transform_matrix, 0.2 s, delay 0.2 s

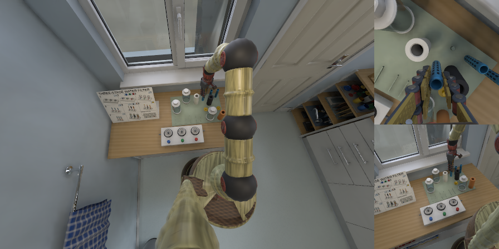R 673 187 169, 1 0 -100, 80 -59 1, 20. Camera 36 206 1062, 35 7 -93, 20 -98 0
matrix: 0.593 0.805 0.008 0.673 0.805 -0.593 -0.001 0.187 0.004 0.008 -1.000 0.169; gripper: 0.020

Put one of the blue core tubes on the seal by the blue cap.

matrix: 0.708 0.706 0.000 0.569 0.706 -0.708 0.002 0.209 0.001 -0.002 -1.000 0.178; gripper: 0.000
